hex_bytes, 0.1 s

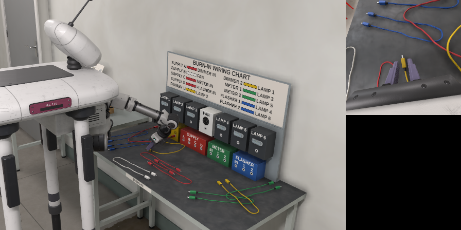R -88 897 1876, -50 81 30, 52 0 85, 24. Camera 922, 1 35 94, 100 -4 0

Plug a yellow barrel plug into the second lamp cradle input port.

801800800800800800C8B
